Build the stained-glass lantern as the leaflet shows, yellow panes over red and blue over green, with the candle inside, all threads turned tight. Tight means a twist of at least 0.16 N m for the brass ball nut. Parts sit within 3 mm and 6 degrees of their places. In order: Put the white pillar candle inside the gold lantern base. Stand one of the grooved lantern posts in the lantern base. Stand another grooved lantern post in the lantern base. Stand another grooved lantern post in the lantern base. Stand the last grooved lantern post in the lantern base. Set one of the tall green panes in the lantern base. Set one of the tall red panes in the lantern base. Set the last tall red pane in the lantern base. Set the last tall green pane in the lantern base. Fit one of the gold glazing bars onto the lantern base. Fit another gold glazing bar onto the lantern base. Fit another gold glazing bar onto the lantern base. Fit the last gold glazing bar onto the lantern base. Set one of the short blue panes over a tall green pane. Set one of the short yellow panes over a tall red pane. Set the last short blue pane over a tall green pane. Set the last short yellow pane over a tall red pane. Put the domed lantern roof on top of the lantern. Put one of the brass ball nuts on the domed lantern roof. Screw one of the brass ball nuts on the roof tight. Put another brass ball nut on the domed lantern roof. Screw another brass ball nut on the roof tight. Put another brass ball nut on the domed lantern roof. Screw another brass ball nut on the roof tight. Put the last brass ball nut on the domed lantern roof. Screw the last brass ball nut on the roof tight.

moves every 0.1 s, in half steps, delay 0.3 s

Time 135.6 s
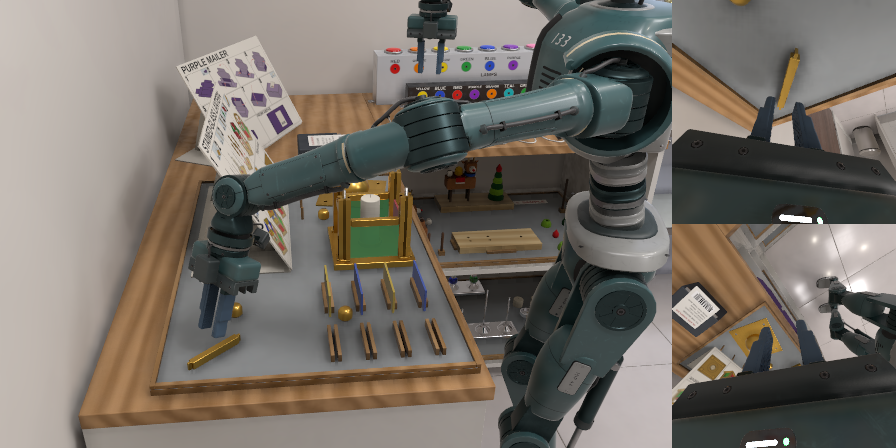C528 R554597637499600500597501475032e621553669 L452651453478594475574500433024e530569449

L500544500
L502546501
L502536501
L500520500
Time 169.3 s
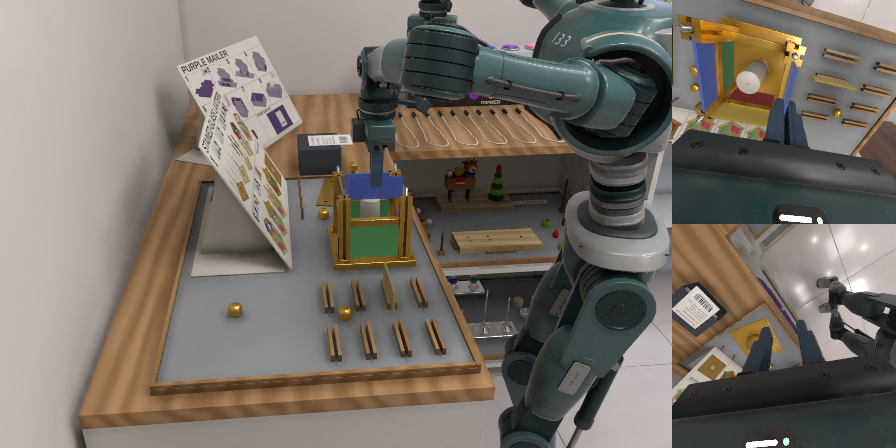C528 R554597637499600500597501475032e621553669 L518620523501600499510499401003e532547452

L500542500
L500534500
L500522500
L500510500
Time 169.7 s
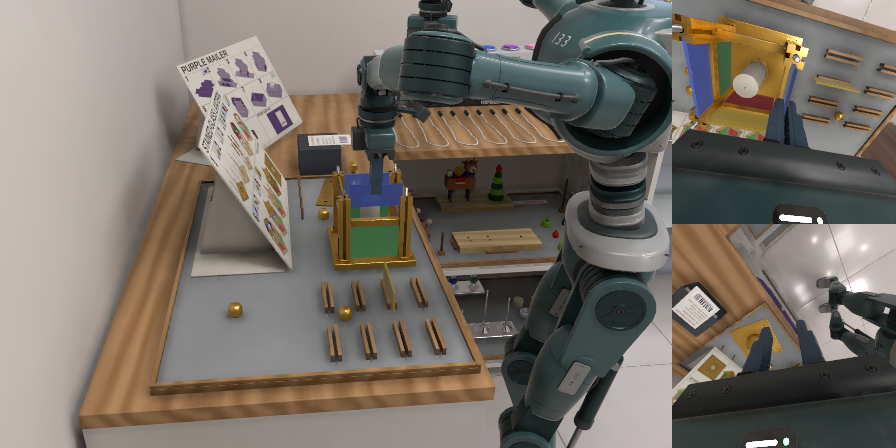C528 R554597637499600500597501475032e621553669 L518625523501600499510499401003e531549452

L501504498
hold
hold
L500500500500500500515
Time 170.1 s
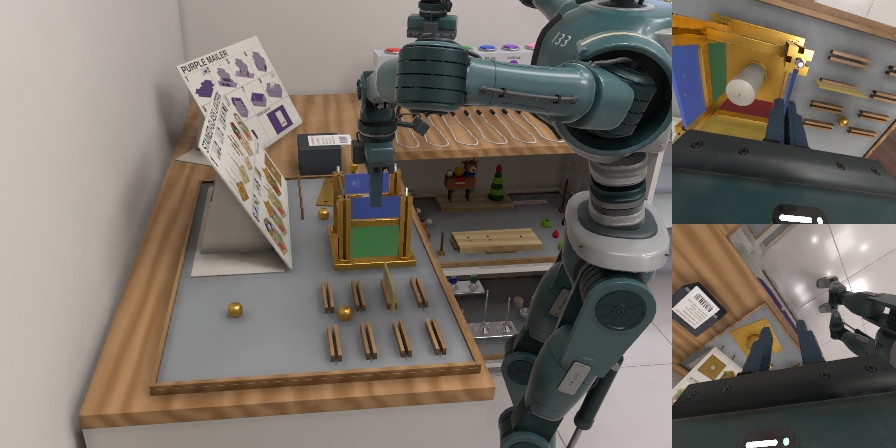C528 R554597637499600500597501475032e621553669 L518630523501600499510499401003e530552453

hold
hold
hold
L500496500
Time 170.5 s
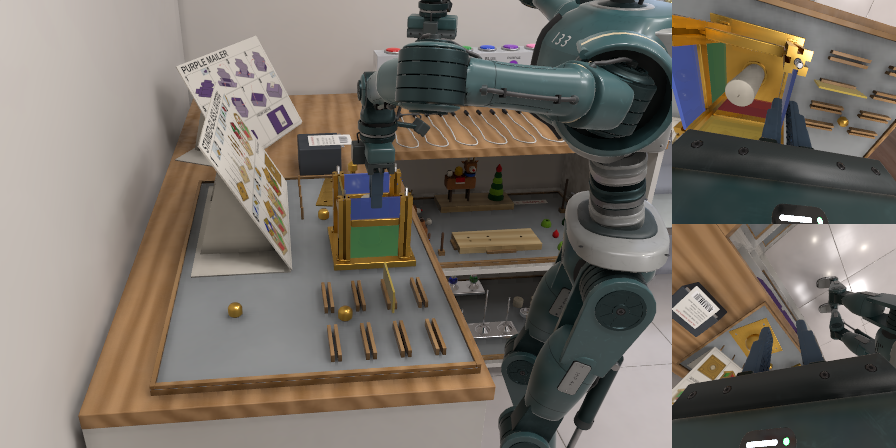C528 R554597637499600500597501475032e621553669 L518630523501600499510499401017e530552453

L500482500
L498464499500502500500e507478495
L499448494500508500500e511470489
L501442488500520500500
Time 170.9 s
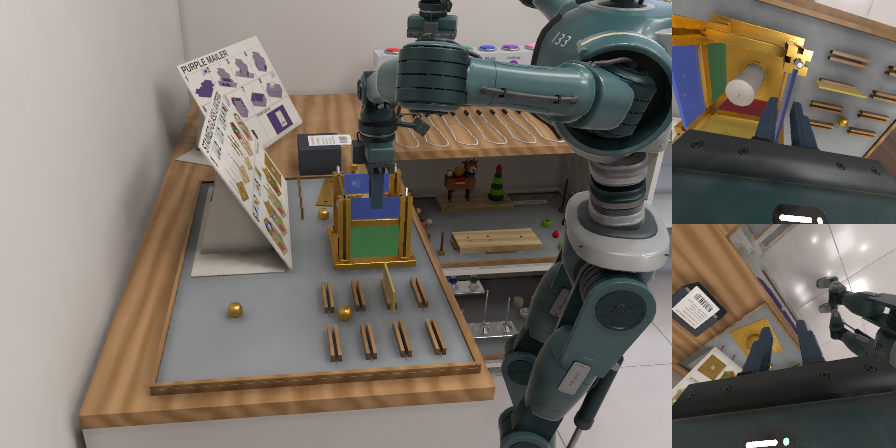C528 R554597637499600500597501475032e621553669 L518629523501600499510499401018e530551453

L507470472500544500500
L510506455500570500500
L511536440500592500500
L512550433500604500500
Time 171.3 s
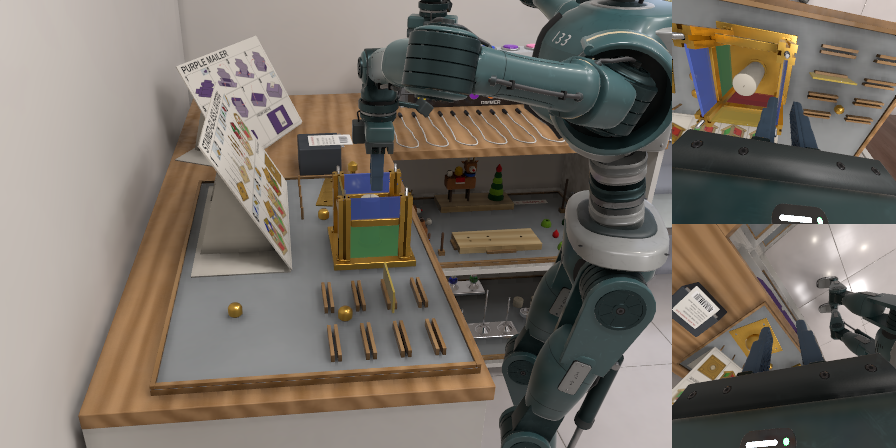C528 R554597637499600500597501475032e621552669 L518619520500600500494500400018e533547449

L514554430500608500500e533532442
L513554431498608499500e533528447
L512558436500604500500e534528453
L513562441500594500500
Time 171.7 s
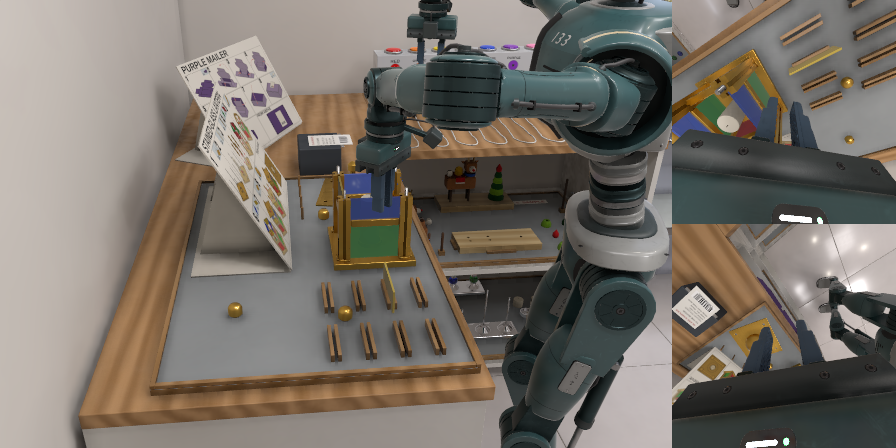C528 R554597637499600500597501475032e621552669 L521628506501600500429501429018e539554436

L508556461500562500500
L504544482498530499500
L501524496
L500508500500502500500
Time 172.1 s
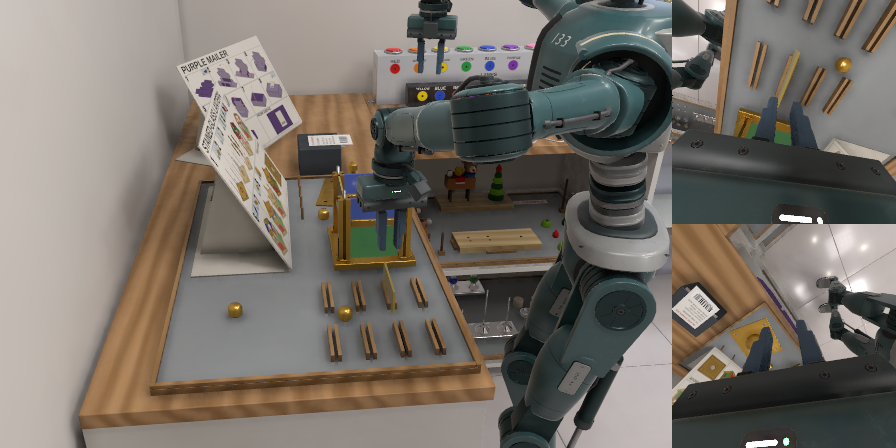C528 R554596637499600500597501475032e621553669 L524641494501600501401501485018e545560428

hold
hold
L500510500
L499524502
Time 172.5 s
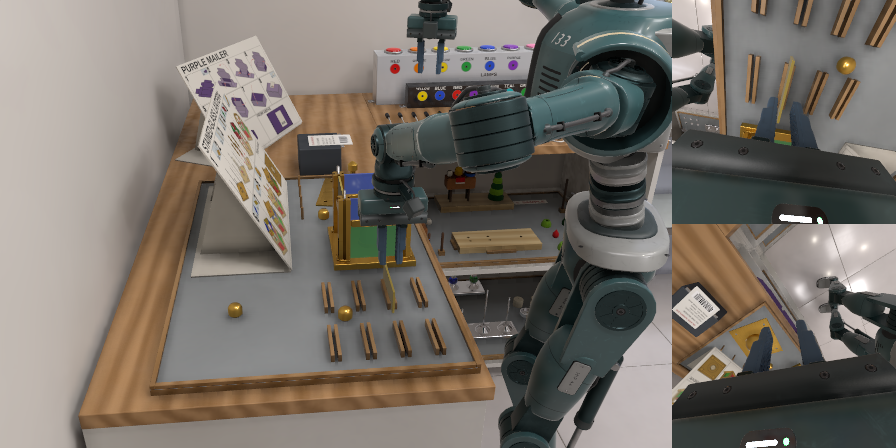C528 R554597637499600500597501475032e621553669 L524644494501600500401501490018e545561428

L500538500
L498546499
L498542499
L499532502
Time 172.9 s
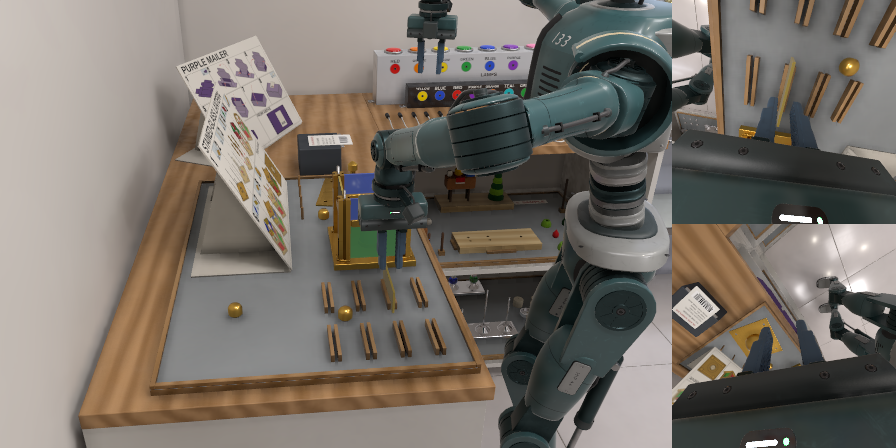C528 R554597637499600500597501475032e621553669 L524647494501600500401501490018e544562428

L500516500
hold
hold
hold
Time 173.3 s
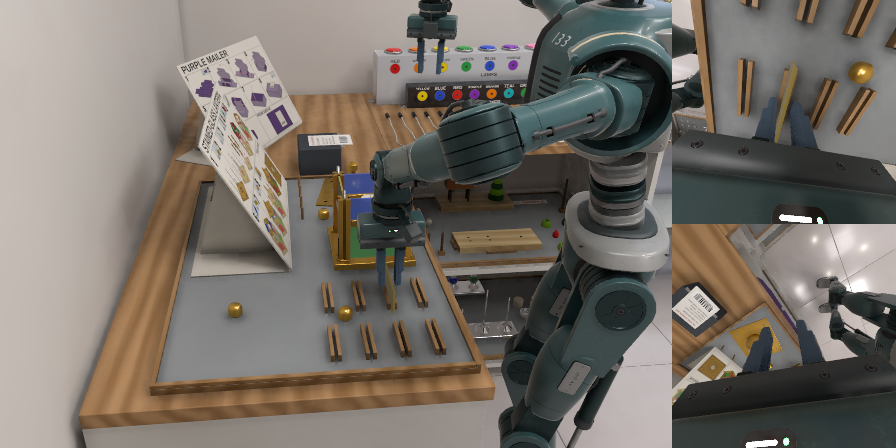C528 R554597637499600500597501475032e621553669 L523655494501600500401501489018e542565430

L500500500500500500482
hold
hold
hold
L500498500
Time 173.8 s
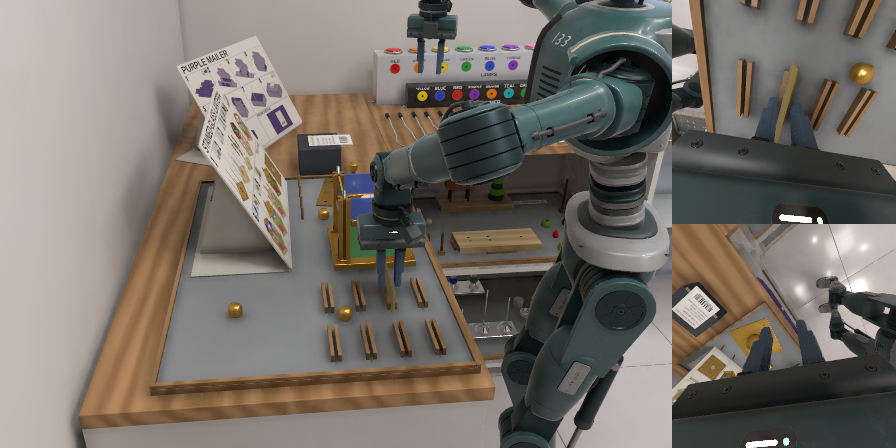C528 R554597637499600500597501475032e621553669 L523655494501600500401501489015e542565430

L500484500
L500464500
L500434500e513470490
L500416500
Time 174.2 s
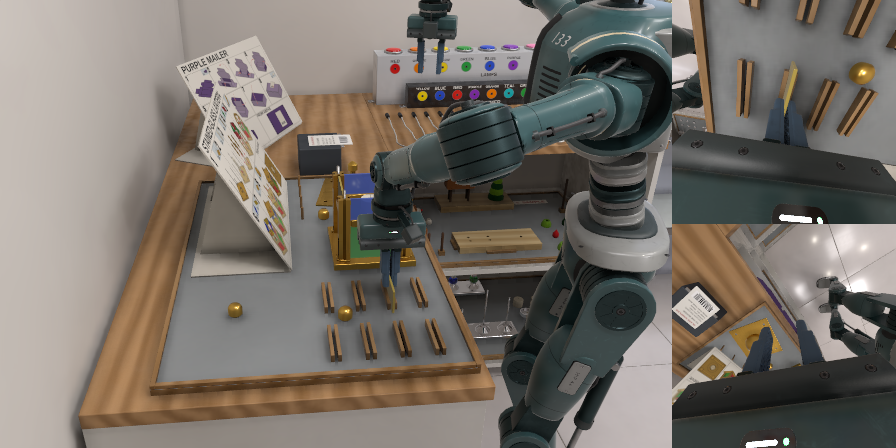C528 R554597637499600500597501475032e621553669 L523655494501600500401501489003e542565430

L500426500
L500450500
L500476500500498500500
hold
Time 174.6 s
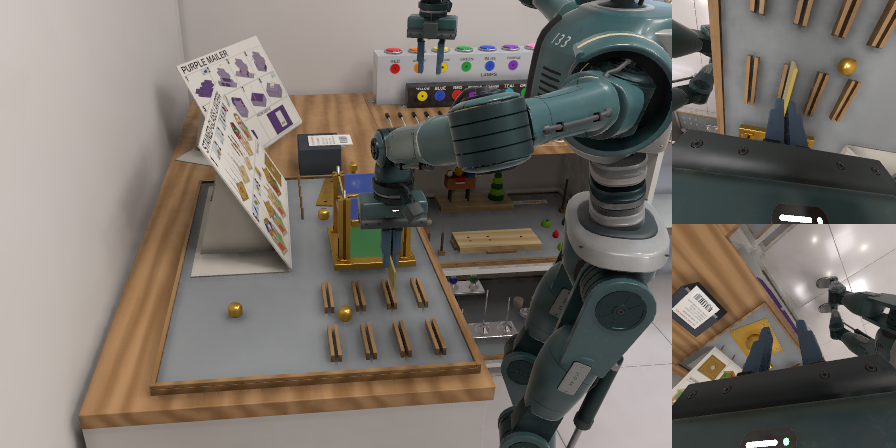C528 R554597637499600500597501475032e621553669 L523641494501600500401501489003e546559427

hold
hold
L500486500
L499466502
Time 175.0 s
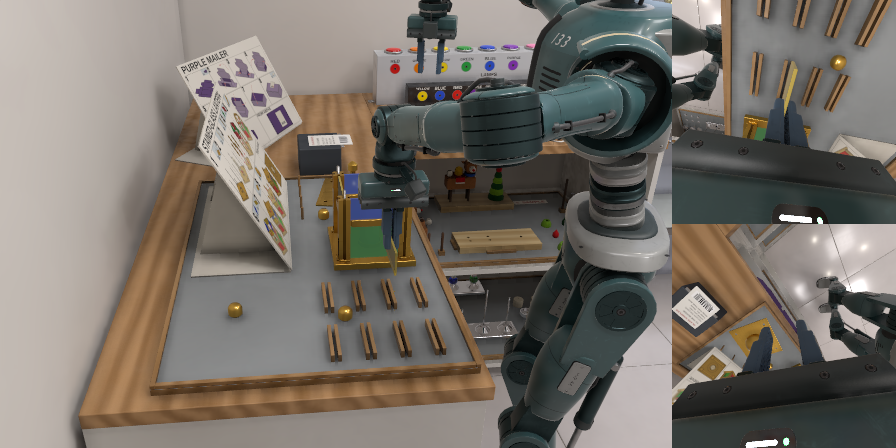C528 R554597637499600500597501475032e621553669 L523636494501600500401501489003e547558426

L501438511
L504416524
L509412550e478452534
L514422577
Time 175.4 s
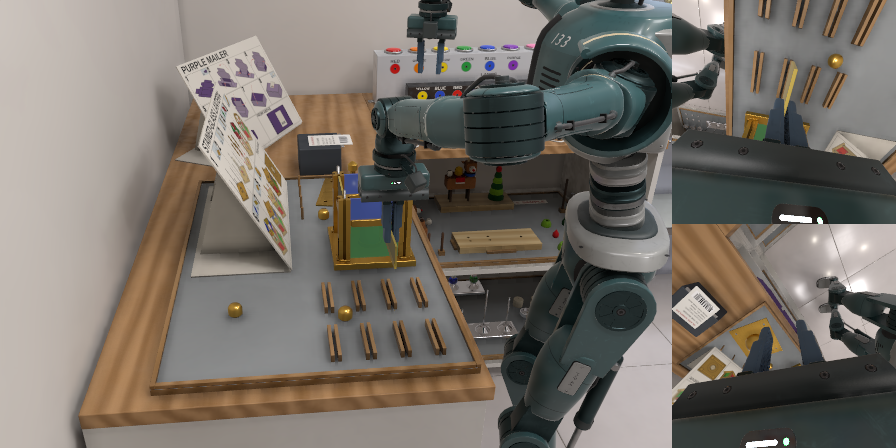C528 R554597637499600500597501475032e621553669 L523629495501600501401501489003e547556426

L515442598
L518460610
L520470614
L521474610500502500500e460464606
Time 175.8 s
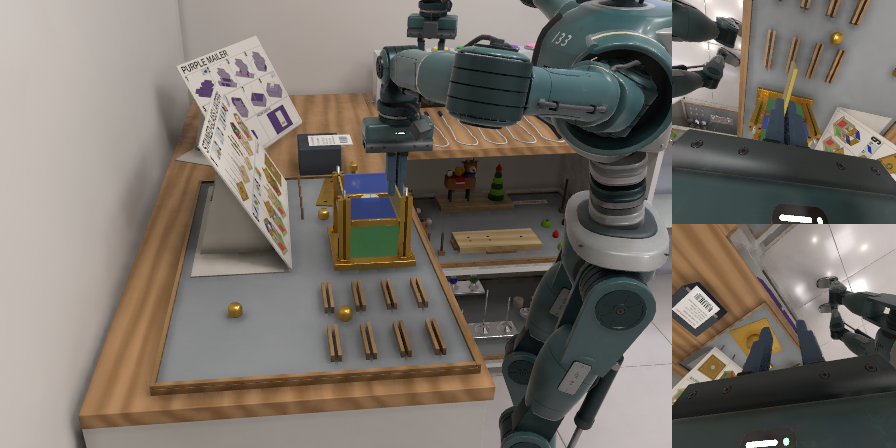C528 R554597637499600500597501475032e621552669 L526613509501600500401501489003e540546437

L516482594
L512496573
L508524545
L504544521
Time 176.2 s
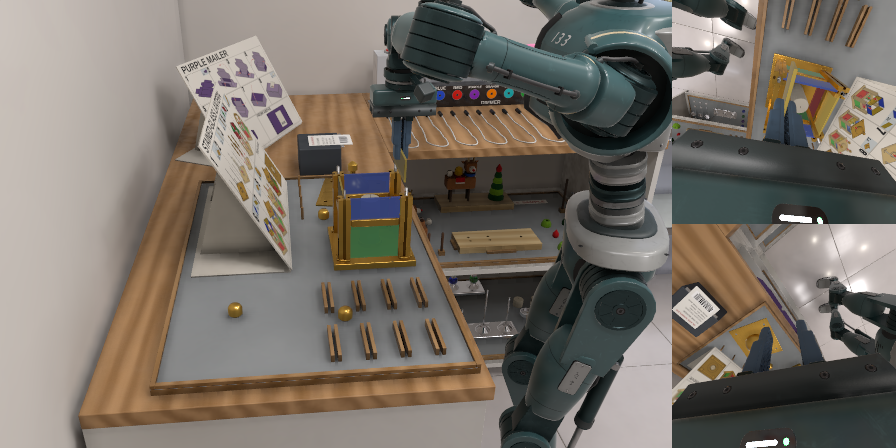C528 R554597637499600500597501475032e621552669 L530607532501600499401501490003e531539459

L499548507
L499538502
L500522500
hold
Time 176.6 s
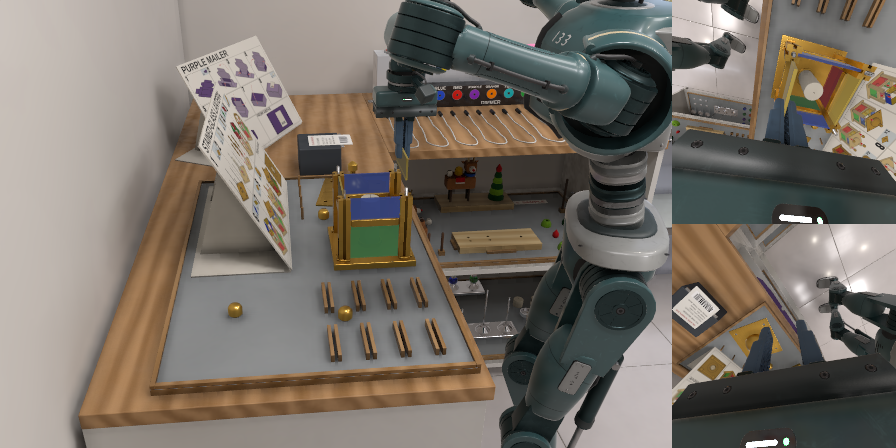C528 R554597637499600500597501475032e621552669 L531614538501600499401501489003e528542466

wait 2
L500500500
L500502500
L500506500
L500508500
L500508500
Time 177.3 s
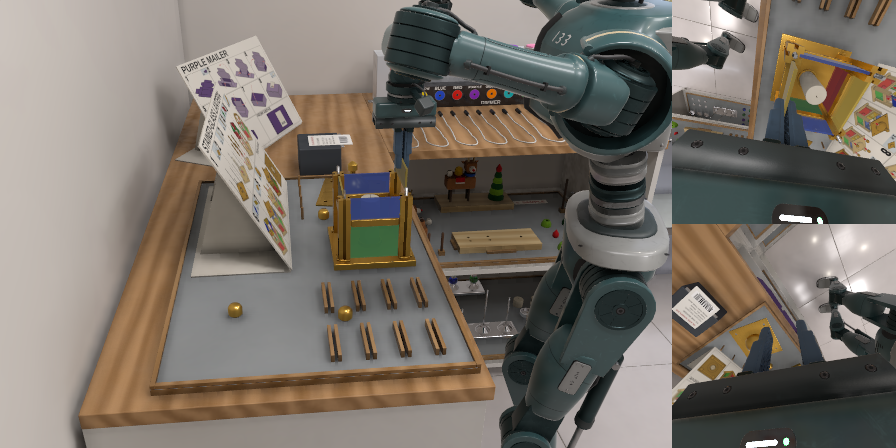C528 R554597637499600500597501475032e621552669 L531617538501600500401501490003e528544466

L500510500
L500508500
hold
hold
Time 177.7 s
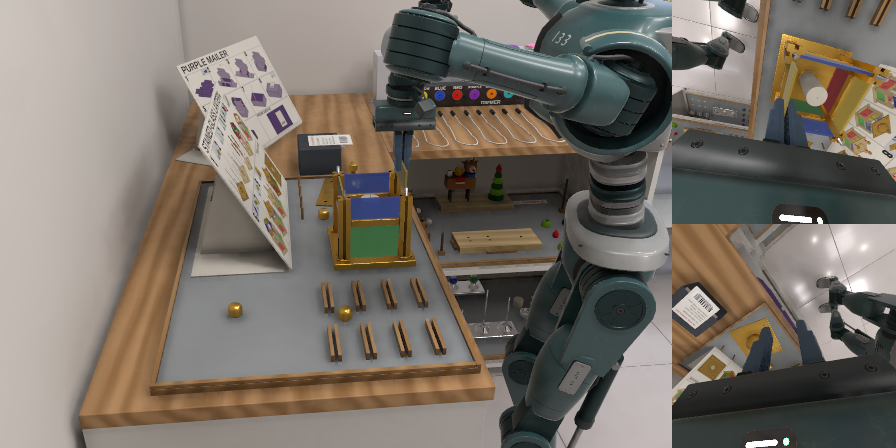C528 R554597637499600500597501475032e621552669 L531619538501600499401501489003e527545466

L500512500
L500526500
L500538500e495512509
L500542500
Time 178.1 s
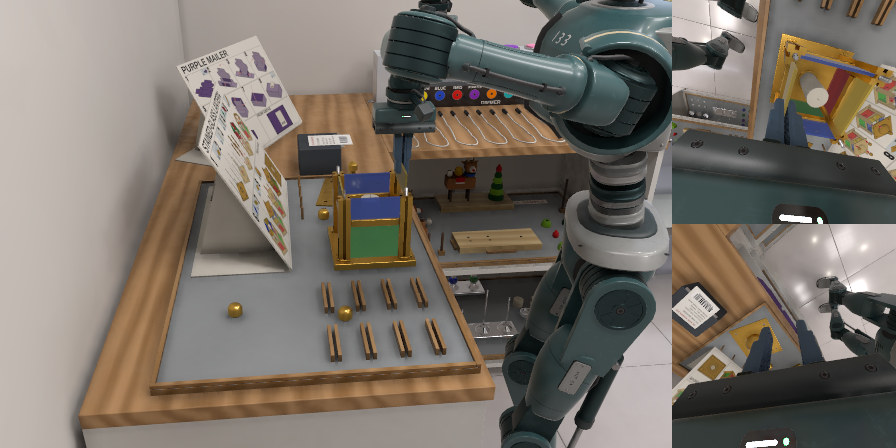C528 R554597637499600500597501475032e621552669 L531620538501600500401501490003e527545466

L500534500
L500524500
L500512500
hold
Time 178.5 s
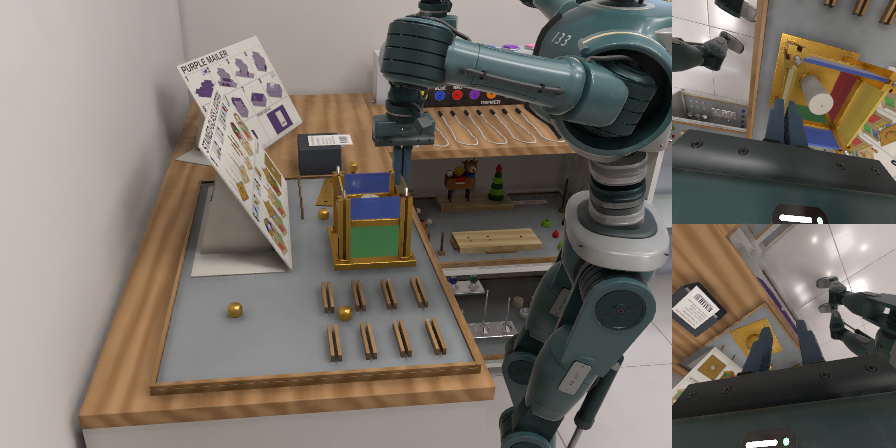C528 R554597637499600500597501475032e621552669 L531628538501600499401501489003e526549468

hold
R489508491500498500510 L500500500500500500510
R474518482
R451534469500496500500
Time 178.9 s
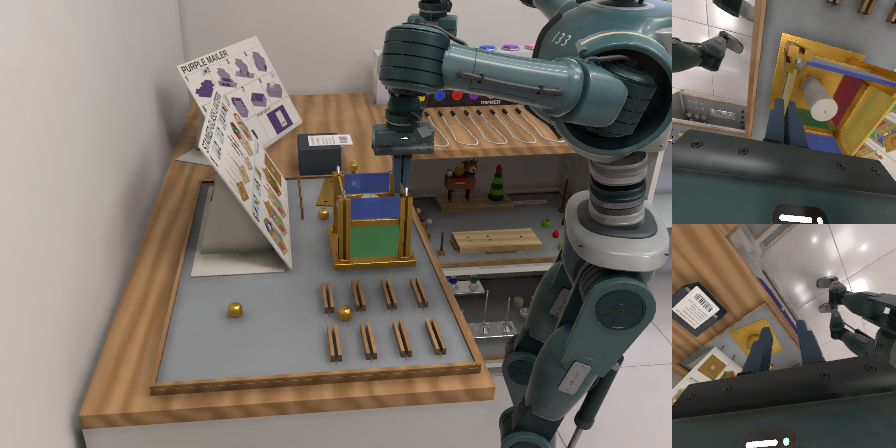C528 R554597637499600500597501475032e621552669 L531630538501600500401501489003e526550468

R432548457500494500500
R418556446500494500500
R413560442500494500500 L500498500
R410562440500492500500e399500457 L500486500
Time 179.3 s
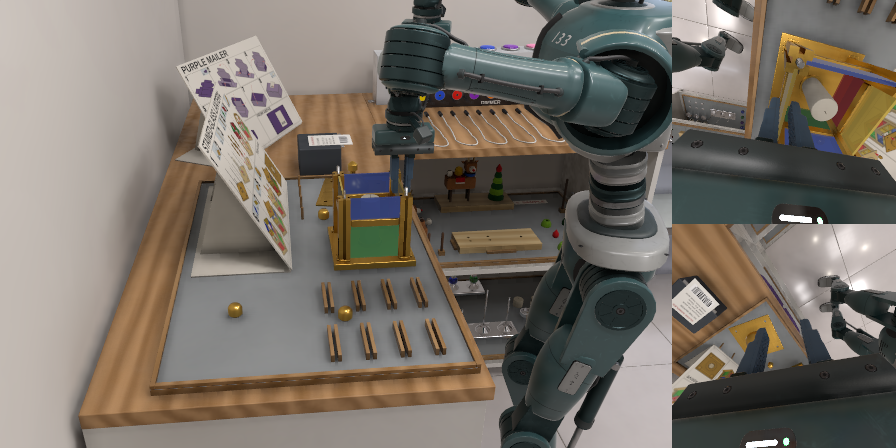C528 R549600633499600500597501476042e615551667 L531630538501600500401501489013e526550468

R410562440500492503500e398508448 L500468500
R410562440500492503500e405516443 L499442494
R413562442499492502500 L497426488
R423564450499494502500 L490428461
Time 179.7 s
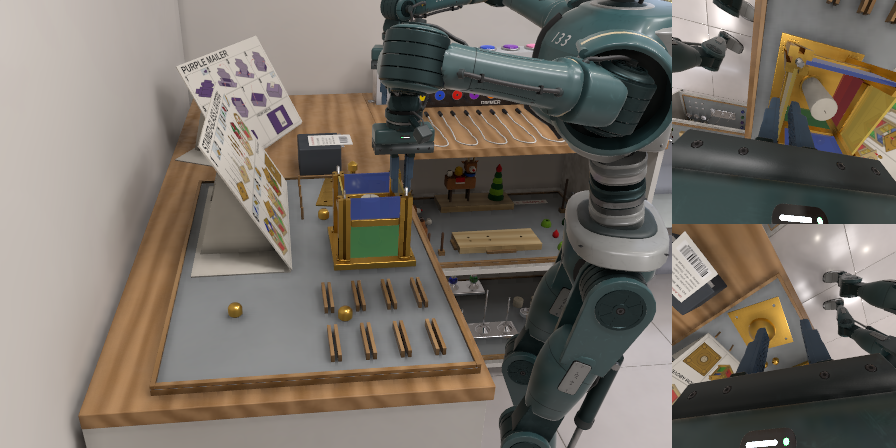C528 R528614620500600500598500482042e588551657 L530628538501600499401501489013e526548468

R438562459500496503500 L483440434
R461552475502496501500 L476450410
R483538489 L473454398e546496402
R496522499 L474456393e554500402
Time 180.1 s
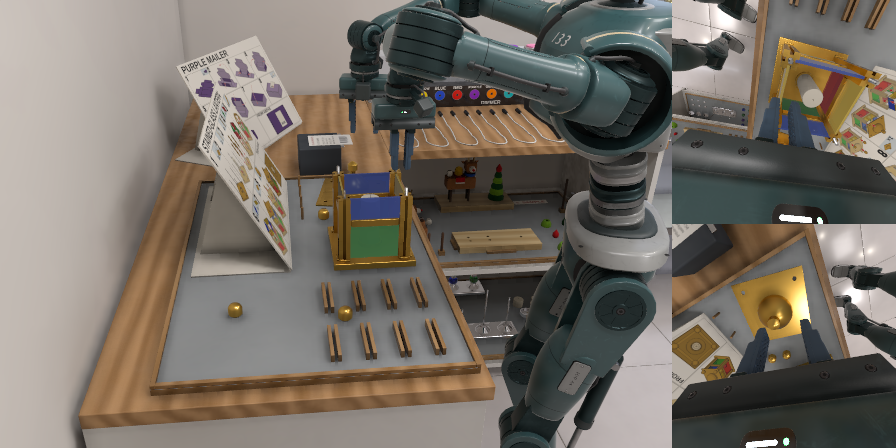C528 R513626610500600499599500486042e575555648 L529616535501600500401501489013e529543462

L474458393e559506409
L473458392
L471458391
L471458394
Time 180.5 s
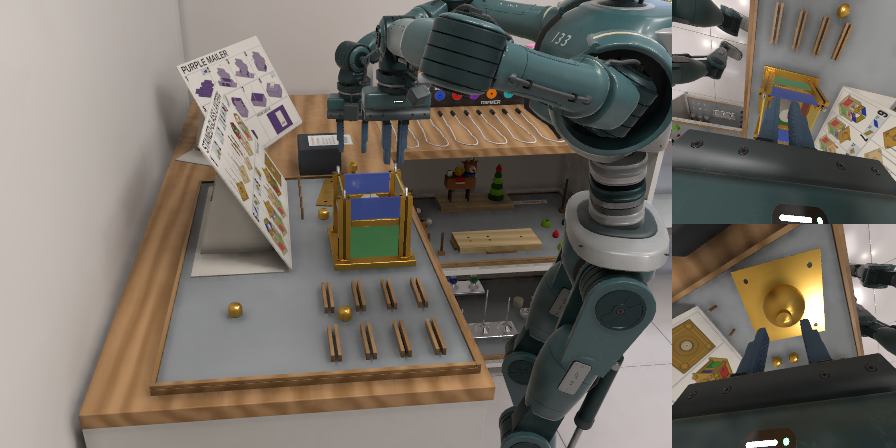C528 R508635607500600500599500488042e569560643 L524604511501600500401501490013e542543436

L475462402
L478478422
L483496444
L490514467
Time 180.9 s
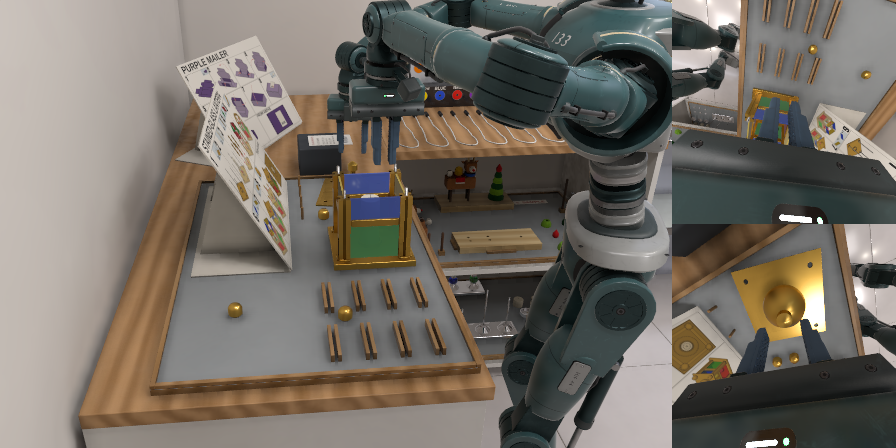C528 R508635607500600500599500488042e570560643 L518595489501600501401501490013e554548422

L495524483
L498518496
hold
hold
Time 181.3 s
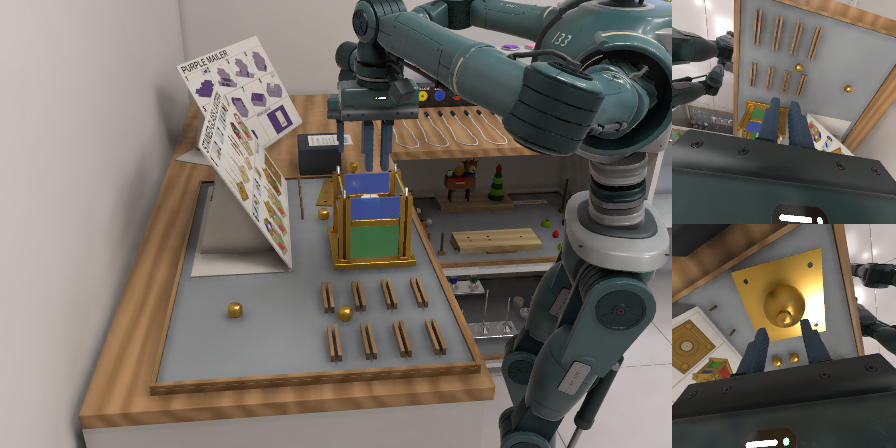C528 R508635607500600500599500488042e570560643 L515595478501600500401501490013e558552418

L500500500
R500502500
R500512500
R500526500
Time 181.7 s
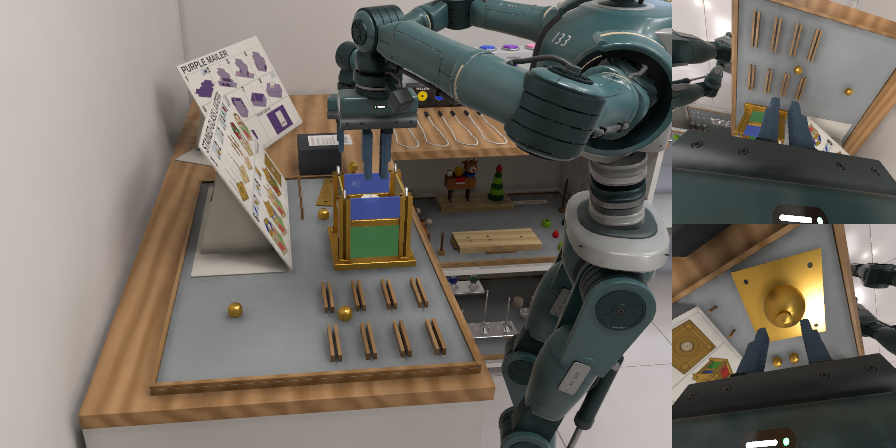C528 R508635607500600500599500488042e570560643 L515597478501600500401501490013e558552418

R500540500
R500550500
R500546500
R500534500
